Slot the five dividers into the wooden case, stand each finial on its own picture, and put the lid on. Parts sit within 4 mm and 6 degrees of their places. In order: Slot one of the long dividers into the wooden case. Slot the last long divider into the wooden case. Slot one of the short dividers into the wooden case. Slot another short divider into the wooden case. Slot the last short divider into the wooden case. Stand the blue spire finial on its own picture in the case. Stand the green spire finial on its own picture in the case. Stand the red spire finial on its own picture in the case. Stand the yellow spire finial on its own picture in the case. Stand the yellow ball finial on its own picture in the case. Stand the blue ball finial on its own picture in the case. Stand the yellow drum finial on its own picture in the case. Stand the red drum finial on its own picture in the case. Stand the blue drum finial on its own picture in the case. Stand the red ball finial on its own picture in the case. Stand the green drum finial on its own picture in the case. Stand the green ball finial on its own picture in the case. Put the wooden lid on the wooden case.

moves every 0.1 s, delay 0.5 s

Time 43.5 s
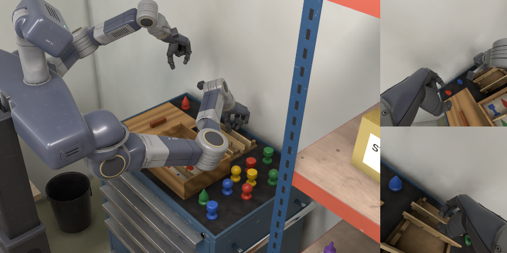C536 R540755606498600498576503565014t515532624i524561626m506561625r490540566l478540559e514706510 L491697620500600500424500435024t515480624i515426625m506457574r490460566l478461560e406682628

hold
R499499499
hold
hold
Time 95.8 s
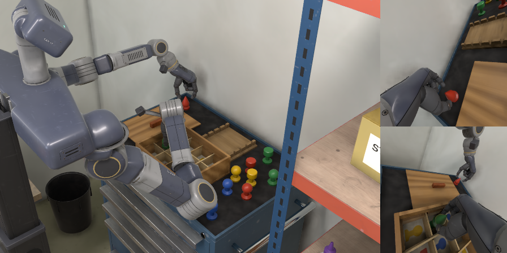C536 R481756586490600502508498600014t515526624i516567625m506545564r490542558l478541552e505734488 L497758661498600500400498498024t515480625i515426626m506456574r490460566l479461560e405709625

hold
hold
R500501498t500504499i500495499 Lt500494500i500505500
Rt500501500i500498500
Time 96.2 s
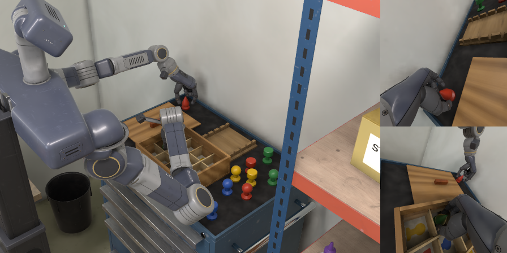C536 R481761586490600503508498600014t516526624i516567625m506545564r490542558l478541552e504736486 L497763661498600500400498498024t515480625i515426626m506456574r490460566l479461560e405711623

Rt500499500i500501500 Lt500494500i500506500
Rt500498500i500501500 Lt500494500i500506500
Lt500495500i500506500
Lt500496499i500504499
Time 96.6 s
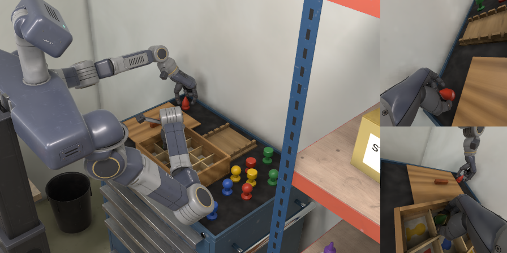C536 R481762586491600502508498600014t516527624i516567625m506545564r490542558l478541552e504736487 L496764661498600500400498498024t515480625i515426626m506456574r490460566l479461560e405711623

Ri500501500 Lt501492498i501508498m500500497r500500497l500500498
hold
Rt499498500 L499498498t501490498i501509498m500500497r500500497l501500497
R500500499 L499491498500502500500m500500497r500500497
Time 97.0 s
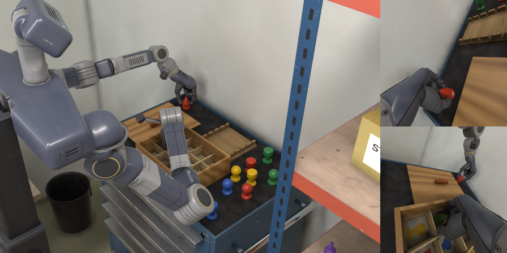C536 R480762586491600503508498600015t517526624i516568625m506545564r490542558l478541552e504736486 L496763661498600500400498498015t515474625i515432626m506456574r490460566l479461560e405711623

R500499499 L499483498500504500500m500500497r500500497l501500497
R500497498t499498500i500502500 L500474494500509500500
R500494498t498498500 L500470489500515500500m500500497r500500497l500500498
R500486499 L501472481500518500500e508484501
R500479499t499499500 L501478473500519500500m500500497r500499498l500499499e506488501
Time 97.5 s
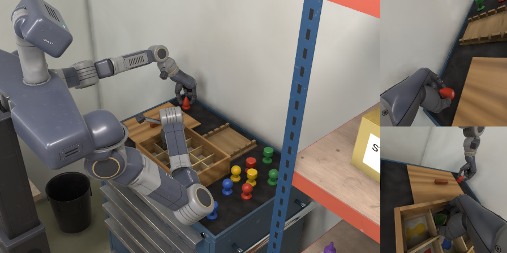C536 R481762586491600503508498600015t517526624i516568625m506545564r490542558l478541552e504736486 L496763661498600500400498498014t515473625i515433626m506456571r490460563l479461557e405711623

R502475498t500500501m500499504r500499502l500499502 L501485465500519500500
R508475496500502499500m500500506r500498504l500499504 L501490460500519500500
R523480491500503499500m500500506r500497504l500499503 L501492458500519500500m500499499r499499499l500499499
R539487486500504499500m500500506r500498504 L501493457500519500500
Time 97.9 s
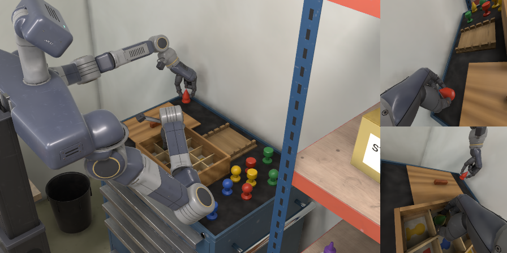C536 R481760586490600502508498600018t516524624i516569625m506545564r490542558l478541552e504736487 L497752659498600500401498515013t515473625i515433626m506456567r491460560l479461554e407707624

R549493482500504499500m500500502r500500502l501500502e507493479 L502493456500518500500
R552496481500503499500i499500500m500500502r500500502e507492478 L502493456499518500500
R553497482500503499500m500500502r500500502 L502494457499519501500
R552499482499503498500m500500502r500500502l500500502 L501494457500519501500e514497494
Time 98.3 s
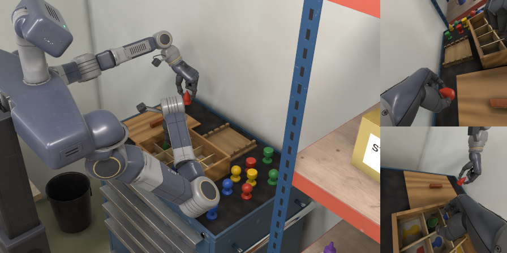C536 R484750585491600503510498600018t515524625i516570625m506544569r490541560l478540555e507731489 L498746644498600501410498543013t515473625i515433626m506456565r491459558l479460553e407705625

R552499482499503498500 L501493458500518500500e513497494
R552499482500503499500r500501501 L501493458500518500500e515496493
R551499482500503499500l500500501 L501493457500519500500
R552499482500504498500 L501493457499519500500
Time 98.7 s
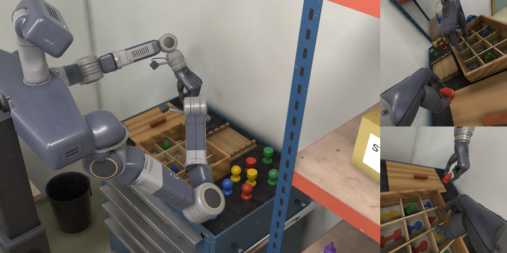C536 R505747578493600503515498599018t515524625i515570625m506544572r490539564l479540557e510728480 L499744625499600502425498566014t515473625i515433626m506455564r490459558l478459552e409707623

R552500483500504498500 L501495459499518500500
R552500483500503498500l501499501 L501498462500518500500
R551499483500503498500e509485501 L500505468500519500500
R551499482499503498500 L500512475499518500500
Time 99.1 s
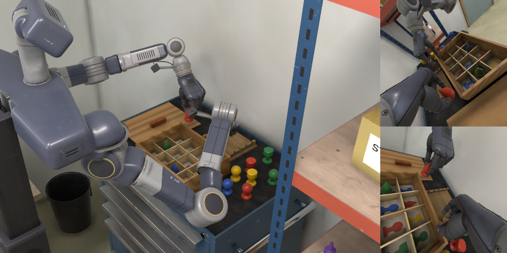C536 R529747571495600503519498598018t515524625i515570625m506544574r490540566l478540559e512726474 L500741607499600502447497584014t515473625i515433626m506455564r490459558l478459552e415706621

R551501482499503498500 L499518484499516500500
R549503484500503498500 L498520492500513500500
R544506486500503498500 L498517497500509500500
R536508488500504498500 L498511499500506500500
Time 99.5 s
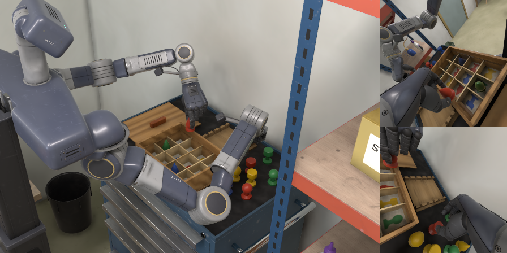C536 R552747563497600503524498597018t515524625i515570625m506544574r490540566l479539560e514722472 L501740590500600502472498596014t515473625i515433626m506455564r490459558l478459552e423705616

R522509492 L498506500
R511509495500503499500 L498502500500501500500e502496499
R504506498
R500503499499501499500
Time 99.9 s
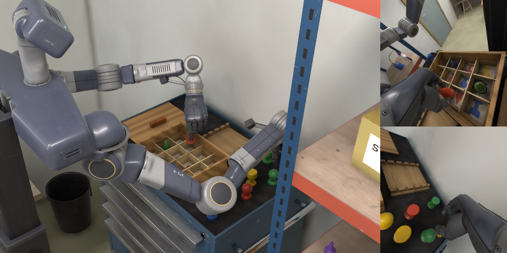C536 R575748556499600502528498596018t515524625i515570625m506544574r490540566l479539560e517716475 L502748583500600502495498600014t515473625i515433626m506455564r490459558l478459552e429707611

hold
hold
hold
R498499500
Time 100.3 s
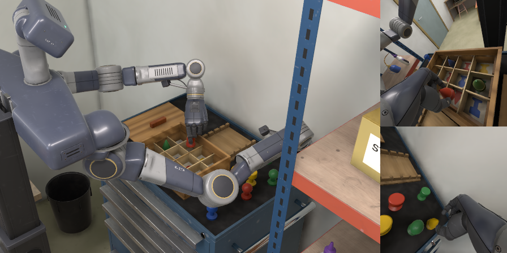C536 R584752553500600502532498595018t515524625i515570625m506544574r490540566l479539560e519713478 L502750583500600502499498600014t515473625i515433626m506455564r490459558l478459552e430707609

hold
R497498501 L497500501
R496498501 L497500502
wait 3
R498506500t500496500i500504500 L497506500
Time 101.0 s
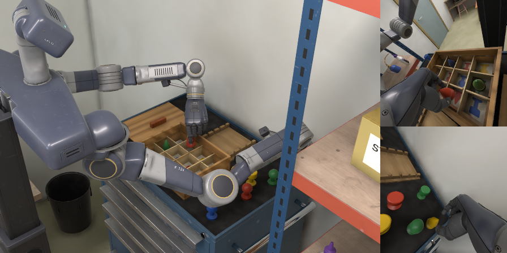C536 R585753553501600502533498594018t515524625i515570625m506544574r490540566l479539560e519713479 L502750583500600502499498600014t515473625i515433626m506455564r490459558l478459552e430707610

R498513501 L497514501
R498519501 L497520502
R498519501 L498521501
R498515500e498503502 L498517500
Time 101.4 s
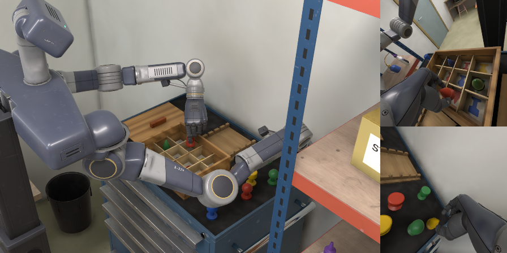C536 R584753553501600502533498594018t515524625i515570625m506544574r490540566l479539560e518713478 L502750584500600502499498600014t515473625i515433626m506455564r490459558l478459552e430707610

R498510500 L498512499
R498504500 L498506500
hold
R498499500
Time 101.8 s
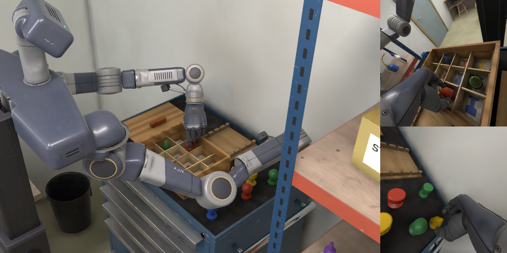C536 R584759554500600502533498594023t515520625i515574625m506544574r490540566l479539560e518715479 L501757584500600502499498600014t515473625i515433626m506455564r490459558l478459552e429709609

L498500500
Lt500491498r500499499
hold
hold
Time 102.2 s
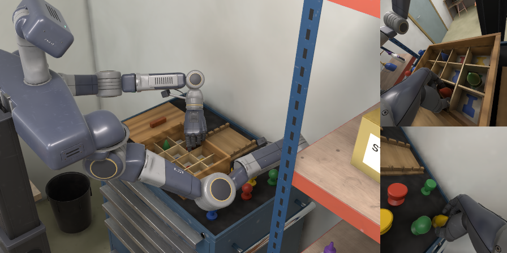C536 R584764554500600502533498594024t515520625i515574625m506544574r490540566l479539560e517717479 L501762584500600502499498600014t515473625i515433626m506455564r490459558l478459552e429712608

Rt500507500i500495500 Lt500496499i501505499
Lt501500500i500501500r500501500
Rt500507500i500494500 Lt500501500i500498500
Rt500506500i500494500 Lt500503500i500497500
Rt500503500i500497500 Lt500503500i500496500
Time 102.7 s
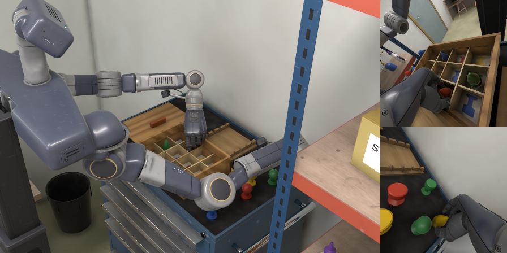C536 R584764554500600502533498594024t515520625i515574625m506544574r490540566l479539560e517717479 L501762584500600502499498600014t514473625i515433626m506455564r490458557l479459552e429712608

Rt500505499i501495499l500500499
Rt500508498i501492498m500500497r500500497l500500497 Lt501504500
Li500496500
Rt501510498i501491498m500500497r500500497l501500497 Lt501505500i500495500
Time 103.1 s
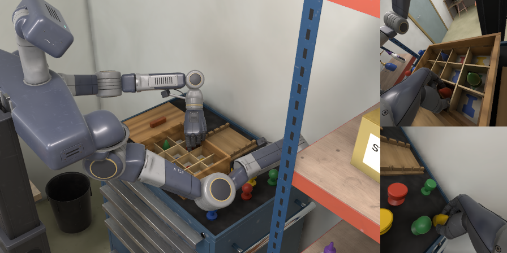C536 R584764554500600502533498594015t515527625i515569626m506544574r490540566l479539560e517717479 L501762584500600502499498600016t514474625i515432626m506455564r490459557l479459552e429712608

Rm500500497r500500497l501501497 Lt501506500
R498494500m500500497 Li499494500
R498485500m500500497r500500497l500500498 L498498500t501507501i499493500
R495472500500499499500m500500497r500501497l500500498 L498497500
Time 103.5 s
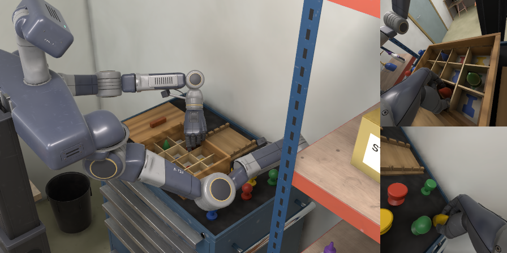C536 R584764554501600502533498594013t515527625i515568626m506544573r490540565l479539559e517717479 L501762584500600502499498600016t514474625i515431626m506455564r490459557l479459552e429712608

R489460499500497500500 L498495500i498492501
R479456497500496500500m500500497l500501499 L498490500t503507501i498492501
R468458496500495500500e500495481 L498482500i498492501
R458468494500495500500r499501499l500501499e497501477 L498477500500499499500
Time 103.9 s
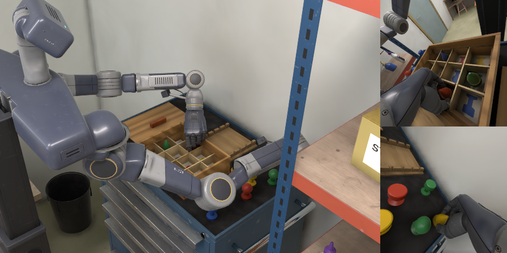C536 R584762554500600502533498594013t515528625i515568626m507544569r490540561l479540555e517717479 L501762584500600502499498600017t514475624i516431625m506455564r490459557l479459552e429712608

R451478494500496501500e493508477 L497475501500497499500i499497500
R446488494500496501500e490514479 L492475509500492500500t500498500i501504500m500501503r500500502l500500502
R445494494500496501500e488516481 L484476522499487500500t499495499i501507499m500501506r500501506l501502503
R445499494500496501500e487517483 L475479533498486499500m500501507l500501505
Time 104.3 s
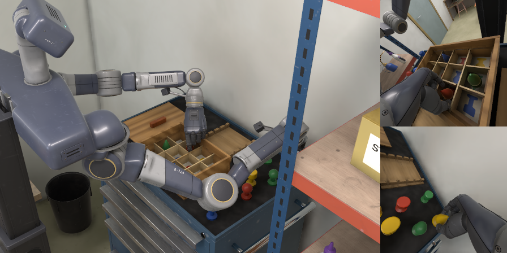C536 R578746553501600502528498596013t515528625i515568626m507544565r490541558l479540553e518714475 L501759584500600502499498600024t514479625i514425626m506455564r490459557l479459552e429711609

R445500494500497501500e487517485 L469484540498487499500i500504500m500500506r500500503e464501524
R444500494499497501500e487516488 L467488543499489500500t500498500i500502500m500500502r500500502l500500503
R445500494500496501500e487514490 L467489544499490500500m500500502r500500502
R446501493500496501500 L468492543499490500500m500500502r500500502
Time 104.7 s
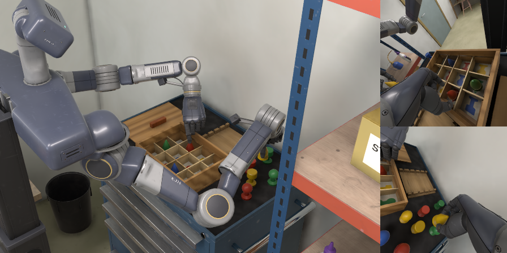C536 R558738550501600502522497597013t515528625i515568626m507544564r490542558l478541552e516717465 L499748587500600502491498600026t516481625i514425626m506456566r490459559l478459553e427708612

R446503492500497501500 L470494541499489500500r500500502l500500501
R446506493500497501500 L476496532499489500500
R447510494500497500500 L485499519499490500500
R455515494499496500500e482516495 L494501507499493500500
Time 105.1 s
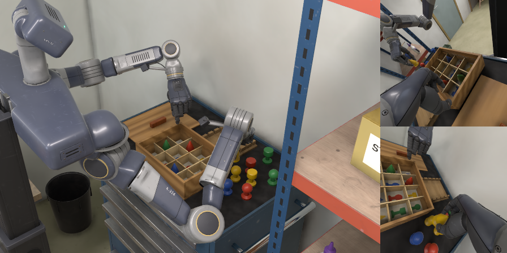C536 R537737547501600502518498598013t515528625i515568626m507544564r490542557l478541552e510724457 L488742602501600500474500597019t515477624i515429626m506457572r490460563l478461558e411709622

R466521495499496501500e481515494
R479521497500497501500e481514495
R490517498500497500500e485511496
R496511499500498500500e492506498
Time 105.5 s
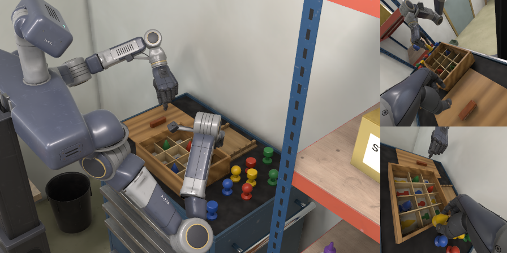C536 R514739544501600502514497599013t515528625i515568626m507544564r490542557l478541552e503731453 L476739619502600498459502591018t515476624i515430625m506457574r490460566l478461559e397710626

R498505499
R499502499
hold
hold
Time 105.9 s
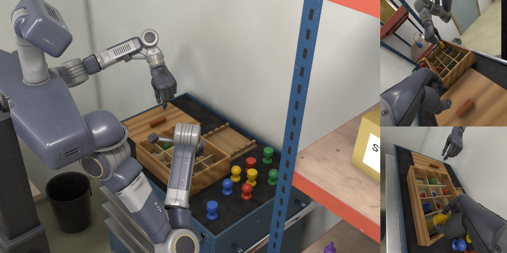C536 R498748542500600502508498600013t515528625i515568626m507544564r490542557l478541552e494739451 L475740621502600497453503588018t515476624i515430625m506457574r490460566l478461559e395712626

hold
R499499500
hold
hold
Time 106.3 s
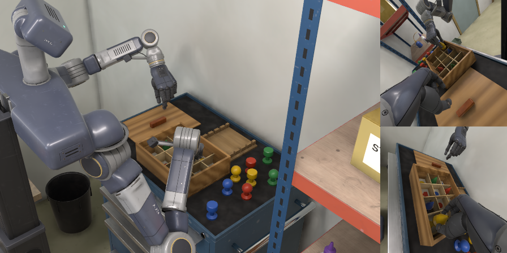C536 R498750542500600502507498600013t515528625i515568626m507544564r490542557l478541552e491741450 L475740621502600497453503588018t515476624i515430625m506457574r490460566l478461559e395712626

hold
R499507498
R498514498
R498519498
R499521498
R499517499
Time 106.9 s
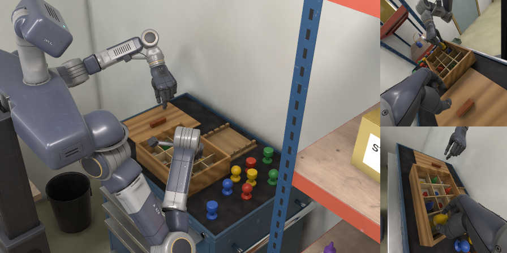C536 R498750542500600502507498600013t515528625i515568626m507544564r490542557l478541552e491740450 L475740621502600497453503588018t515476624i515430625m506457574r490460566l478461559e395712626

R499512499 L500500499
R499506500
R499503499
Rt502508498i501492498r500501500
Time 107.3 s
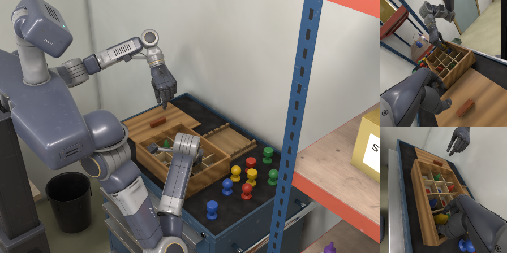C536 R498757542500600502507498600013t515528625i515568626m507544564r490542557l478541552e486743449 L475740621502600497453503588018t515476624i515430625m506457574r490460566l478461559e395712626

hold
Rt502509497i501491498
hold
hold
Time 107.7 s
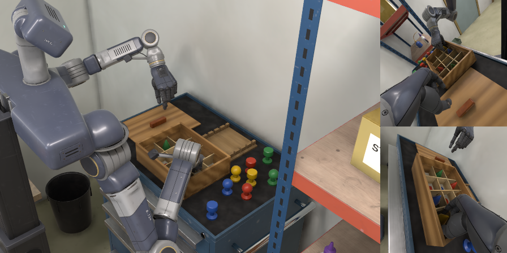C536 R498761542500600502507498600013t515528625i515568626m507544564r490542557l478541552e482746448 L475740621502600497453503588018t515476624i515430625m506457574r490460566l478461559e395712626

hold
Rt501504499i501495499
Rt500500501i500499500
Rt500498500i500502500
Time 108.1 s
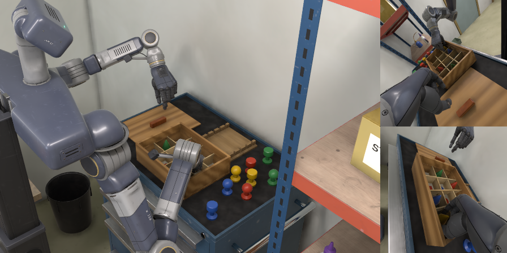C536 R498761542500600502507498600013t515528625i515568626m507544564r490542558l478541552e482746448 L475740621502600497453503588018t515476624i515430625m506457574r490460566l478461559e395712626

Rt500498500i500503500
Rt500498500i500503500
Rt501497500
Ri500503500
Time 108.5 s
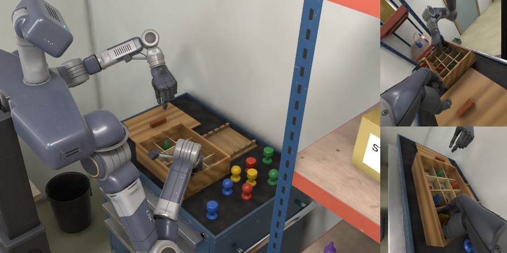C536 R498762542500600502507498600013t515528625i515568626m507544564r490542558l478541552e482746448 L475740621502600497453503588018t515476624i515430625m506457574r490460566l478461559e395712626

Rt501497499i500504500
Rt501496500
Ri500505500
R497499499t501495500i500506500 L498499499
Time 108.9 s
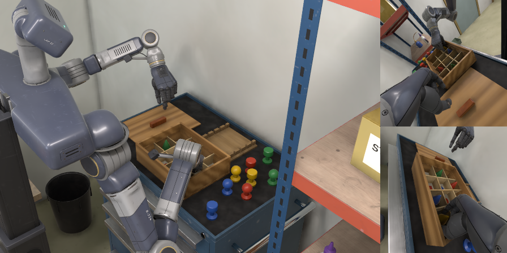C536 R498762542500600502507498600015t514527625i515569626m507544564r490542558l478541552e482746448 L475740621502600497453503588018t515476624i515430625m506457574r490460566l478461559e395712626

R497498499t502495500
R497497499t502494500
R498495499i500507501
R499489499t500494500i500508501
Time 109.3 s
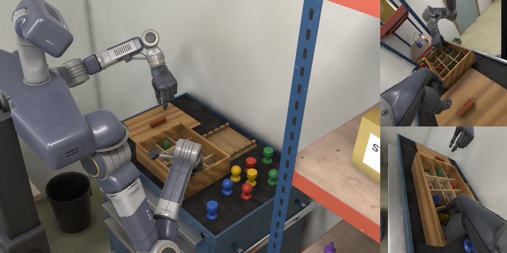C536 R498762542500600501507499600014t515527624i515569625m507544564r490542558l478541552e482746448 L475740621502600497453503588018t515476624i515430625m506457574r490460566l478461559e395712626

R499482499i500508501
R502476500501500501500i500501500
R506472501501501502500t499499501i500497500m500500502r500499501l500500501
R517473503501502504500t499502501i500494500m500499505r500500503
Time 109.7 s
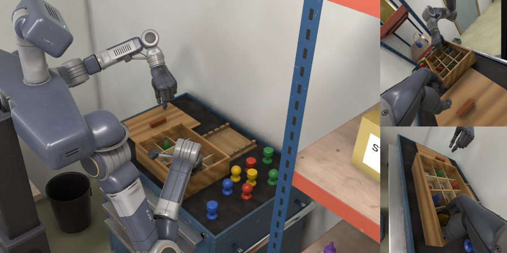C536 R498761542500600501507499600016t516526624i515569625m507544564r490542558l478541552e482746448 L475740621502600497453503588018t515476624i515430625m506457574r490460566l478461559e395712626

R534479508501502505500t499503500i500495500m500500506r500500504l501497503e531479509
R546486511501502505500m500500506r500500504l501498505e530478510
R552491513501502504500m500500502r500500503e526480512
R553496513501502504500t500501500i500499500m500500502r500500502e522483514
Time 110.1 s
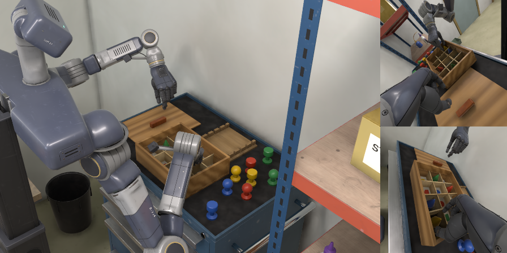C536 R498753542499600502507498600025t516520624i515576626m507544564r490542558l478541552e487743449 L475740621502600497453503588018t515476624i515430625m506457574r490460566l478461559e395712626

R552501513502503504500m500500502r500500502l500500502e519484516
R546508511502503504500
R538516508502503504500m500500502r500499501
R525519505501502504500r500499501
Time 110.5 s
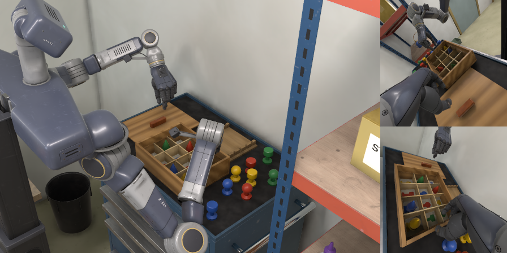C536 R514745546492600503510498599019t515523624i515571626m507544571r490542562l479539556e499735453 L475740621502600497453503588018t515476624i515430625m506457574r490460566l478461559e395712626

R512517502501502503500
R503512500r500499501
R500506499500501500500
hold
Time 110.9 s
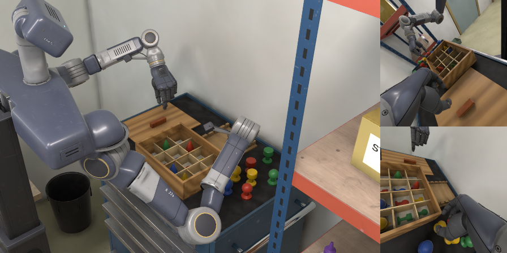C536 R535747552485599506514496599018t515524624i515570626m507543573r490542565l478539559e507728460 L475740621502600498453503588018t515476624i515430625m506457574r490460566l478461559e395712626

R499500500500500500500
hold
hold
hold
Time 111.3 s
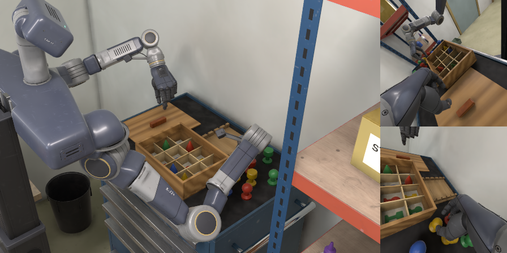C536 R541753553481598507516496599018t515524625i515570626m507543574r490541566l478539559e507729463 L475740621502600497453503588018t515476624i515430625m506457574r490460566l478461559e395712626

R498499499
hold
R499503499t500494500i500506500
R499510499
R499514500
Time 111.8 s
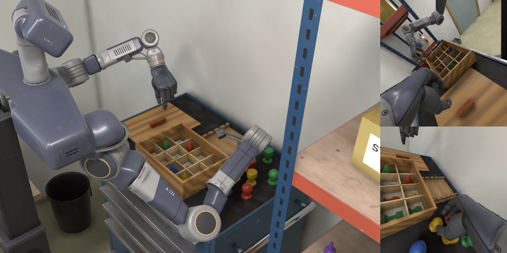C536 R541753553481598507517496599018t515524625i515570626m507543574r490540566l478539559e507730463 L475740621502600497453503588018t515476624i515430625m506457574r490460566l478461559e395712626

R500513500
R499509500t500499500
R499504499
R499501499
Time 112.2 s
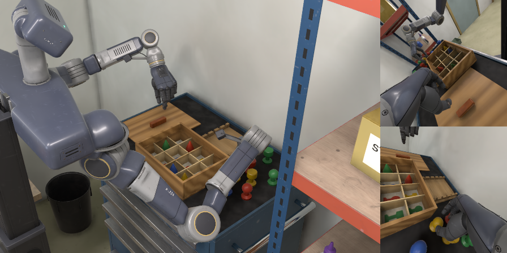C536 R540754553481598507517496599022t515521625i515573626m507543574r490540566l478539559e507730463 L475740621502600497453503588018t515476624i515430625m506457574r490460566l478461559e395712626

hold
hold
hold
hold
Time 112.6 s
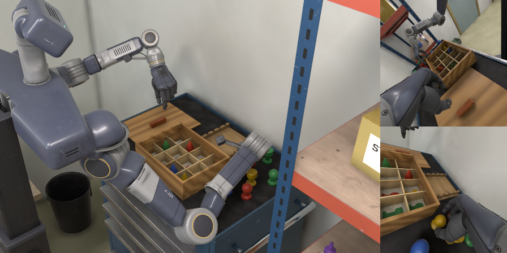C536 R540760553481598507516496599027t515518624i515576626m507543574r490540566l478539559e505732463 L475740621502600497453503588018t515476624i515430625m506457574r490460566l478461559e395712626

hold
R500499499
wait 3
Rt500506500i500494500
hold
Ri500493500
